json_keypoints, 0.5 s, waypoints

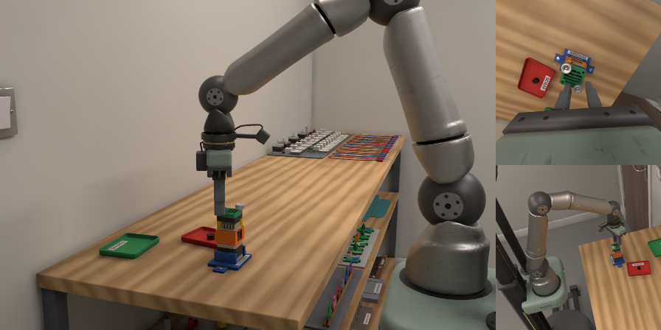R 473 71 123, 0 0 -100, -41 91 0, 27. Camera 60 998 414, 35 -92 -20, -93 -35 0
{"arm": {"points": [472.8, 71.0, 242.7, 483.0, 49.6, 122.7, 463.3, 92.8, 122.7]}}

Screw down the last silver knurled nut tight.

{"arm": {"points": [473.1, 69.9, 264.8, 483.2, 48.2, 144.9, 463.5, 91.7, 144.8]}}
